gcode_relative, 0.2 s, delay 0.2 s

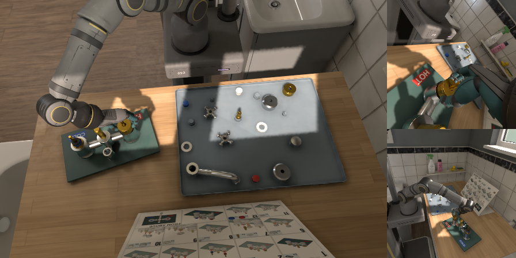R 412 -226 931, 0 0 -100, -24 97 0, 38, tips 13 17 105, 20 68 105, 5 67 106. Base. Camera 747 -16 1600, -42 0 -91, 7 100 -3

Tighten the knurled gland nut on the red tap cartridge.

G91 G1 X-0.9 Y0.7 Z-0.1 A-0.5 B-0.1 C-21.1 S20.6
M100 (thumb) 0.0 7.4 -2.0
M100 (index) -0.9 -4.5 -1.0
M100 (middle) 0.0 -3.0 -1.0
